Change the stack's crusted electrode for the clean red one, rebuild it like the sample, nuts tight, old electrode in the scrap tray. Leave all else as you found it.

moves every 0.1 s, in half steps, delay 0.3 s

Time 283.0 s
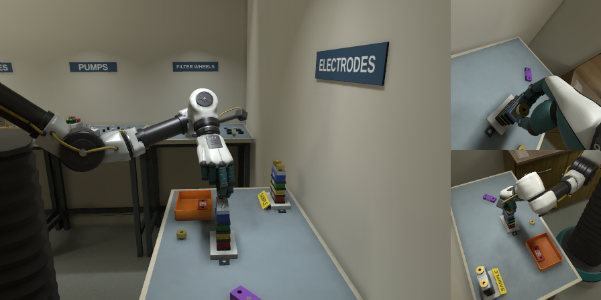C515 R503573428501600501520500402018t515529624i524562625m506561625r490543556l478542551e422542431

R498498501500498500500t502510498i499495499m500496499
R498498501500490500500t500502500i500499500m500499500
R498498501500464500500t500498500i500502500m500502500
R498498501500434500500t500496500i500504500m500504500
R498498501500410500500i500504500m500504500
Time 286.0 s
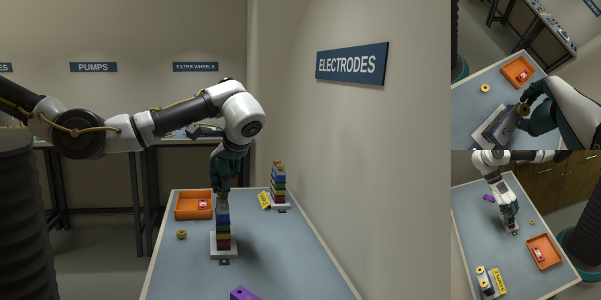C515 R503572428500600500468500595028t515525624i524568626m506568625r490541566l478540559e436531400

R493496499
hold
hold
hold
Rt500505500i500494500m500495500
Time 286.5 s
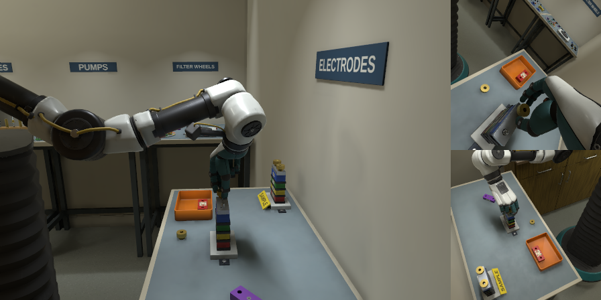C515 R502573428500600500468500595028t515525624i524568626m506568625r490540566l478540559e435532400

R498496501
R498496501500502500500t500505500i500494500m500495500
Rt500500499i500494500m500500499
R496496500500502500500t500506499i499497499m500497499
R497496499499508498500t501512497i499495498m500494498r500500497l501500498
R497496499499530498500t501513497
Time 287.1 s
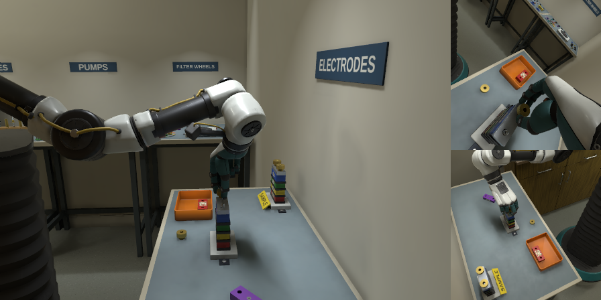C515 R502572428500600500468500595021t515528625i524563626m506565626r490540566l478540559e435532400

R497496499500556500500t501511497r500500497l501500497
R496496500500580500500t501511497i499494498m500494498r500500497
R497496499500596500500t501512496i499493497m500493497l501500498
R496496502502604499500t501514496i498492497m500492497r500500497l500500498
R498496501501606497500t502514496l500500498
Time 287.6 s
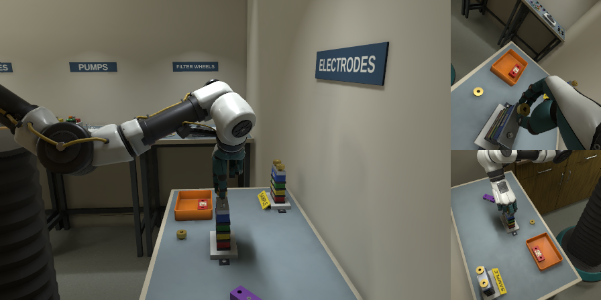C515 R502573428500600499504501600018t515530624i524563626m506565626r490540562l479540556e428540391

R498496501499606498500r500501497l500500498
R498496501500608500500l500501498
R498496501500608500500
R497496499500608500500r500501498l500501498
R497494499499608498500
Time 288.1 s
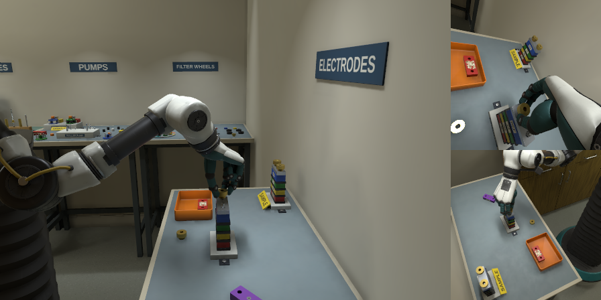C515 R502573428500600500583500556018t515531624i524563625m507565625r490541558l479540553e414554389

R498496496497608499500
R496496497498606501500r499501499l500501499
R496494497498606501500
R496496497498608501500
R496496497497608499500
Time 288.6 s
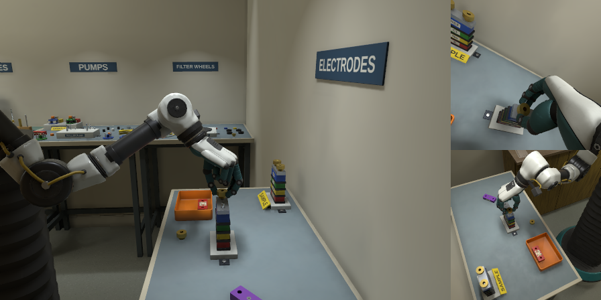C515 R502573428500600501594501466018t516531624i524563625m507564625r490542556l478541551e410558413

R496496497497606499500
R495494496498600501500
R495494496498566501500
R494494497500526500500
hold
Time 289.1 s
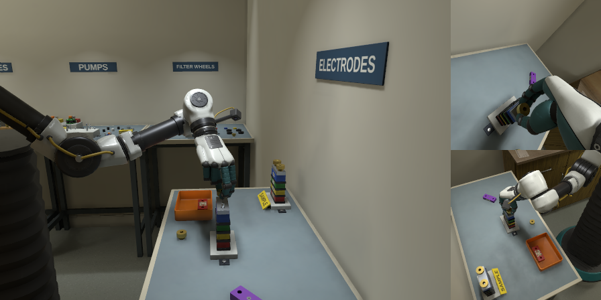C515 R503573428500600500528500404018t516530624i524563625m507564625r490543556l478542551e421545430

R494496497500500500500
hold
hold
R496496500500500500500t499515495i499492498r500501500
hold
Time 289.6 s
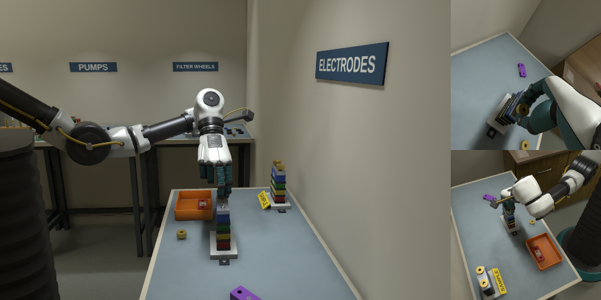C515 R503573428501600499516499401018t517530624i524563625m507563625r490543556l478542551e422542431

R496496500
hold
Rt499509498i499495499m500496499
R496496497501496502500t500501500i500499500m500499500
R495496496501482502500t500498500i500502500m500502500
R496496497501454502500t500497500i500504500m500504500
R496496497502424499500t499497500i500504500m500504500
R497498499502406499500m500503500
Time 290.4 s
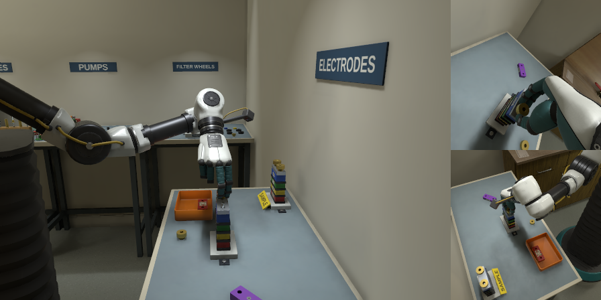C515 R503572428500600499518499402020t517528625i525563626m507564626r490543556l478542551e423542431

R497498499500398500500i500502500r500499502l500499501
R498496501499394498500t499500500r500498505l501498505
R498496501499394498500i499501500r500499504l500499504
R496496502500394500500t499500500r500497504l501498504
R496496502500396500500r500498504l501499504
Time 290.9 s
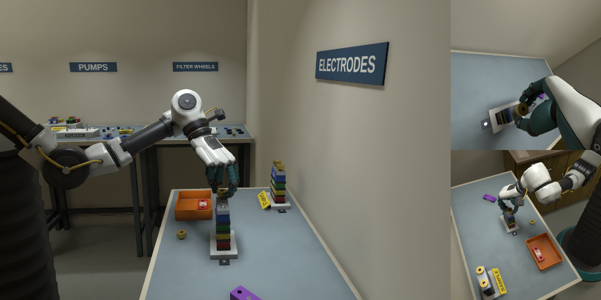C515 R502573428500600500584500446028t516525625i525568626m507568625r490542558l478541552e411556418

R496496502500394500500l501499504
R498496501500394500500
R498496501501396502500r500500502
R498496501503396501500l500500501
R498494501503394501500
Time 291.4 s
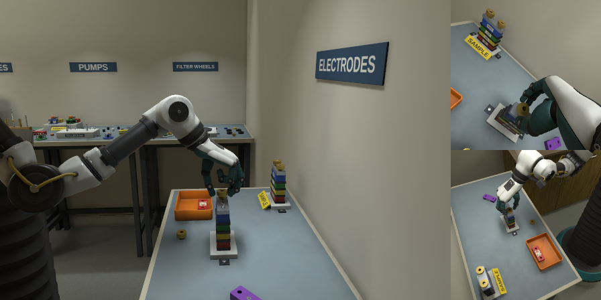C515 R502573428500600499593500536028t516525625i524568626m507568625r490540564l479539559e412557394

R497496499501394502500r500501501
R497494499501396502500
R498496501501398502500
R498496501502404499500
R496496502502412499500
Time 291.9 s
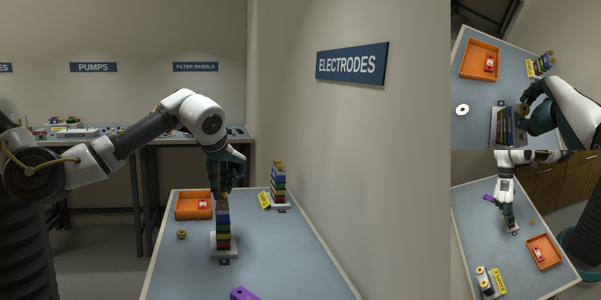C515 R502573428500600499527501596028t516525625i524568626m507568625r490540566l478539560e424544387

R496494502500442500500
hold
hold
hold
R495496498500500500500
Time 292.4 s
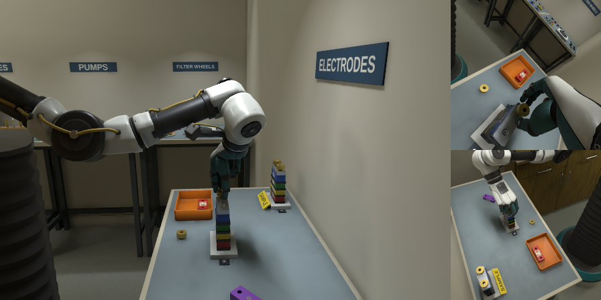C515 R503572428500600500467500594028t516525625i524569626m507568625r490540566l478539560e436531400

Rt499506500i500494500m500495500
hold
R498496501500502500500t500506500i500493500m500494500
Rt500501499i500493499m500500499
R498496501499504498500t500505499i500497499m499497499
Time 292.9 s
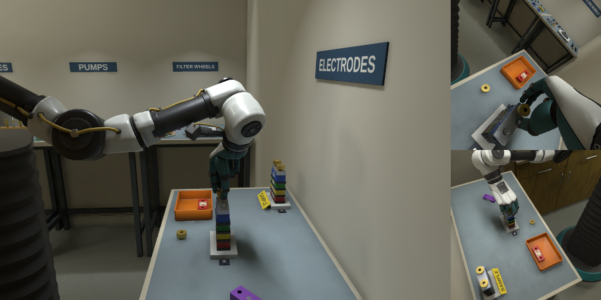C515 R502572428500600500467500594021t515529625i524564626m507566626r490540566l478539560e435532400

Rt500511497i499495498m499494498r500500498l501500498
R497496499500506500500t501514496i499495498m499493498r500500497
R497496499500526500500t501515496i499493498r500500497l501500497
R498496501500552500500t501515496m500492497r500500497
R497496499500578500500t500515495i498492497r500500497l501500497
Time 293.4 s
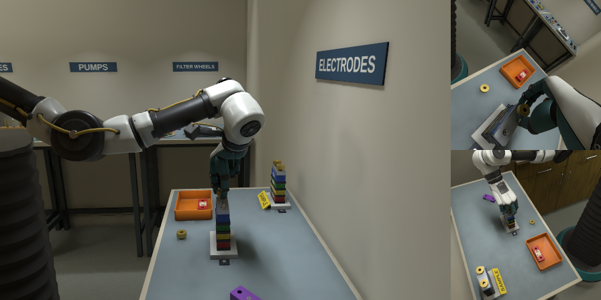C515 R502573428500600500470500595018t515530625i524562626m506565626r490540564l479539558e435532399

R497496499500598500500t500516495m500491496r500500497
R498496501499606498500i498491497r500500497l500500498
R498496501501608497500r500501497l500500498
R498496501501606497500
R498496501499606498500r500501498l500501498
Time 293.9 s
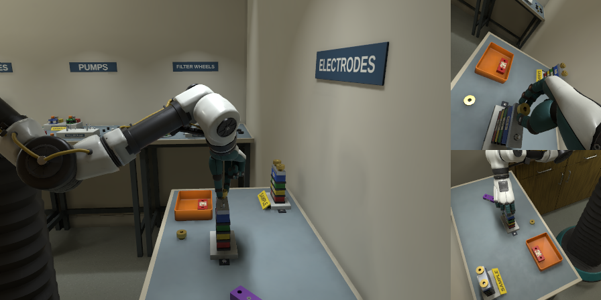C515 R502573428499600499529501596017t515531624i524563625m506565626r490540560l479539555e426543388

R500496500500608500500
R499496498500608500500
R499496498499608498500r499501499l500501499
R498496496497608499500
R498496496498608501500
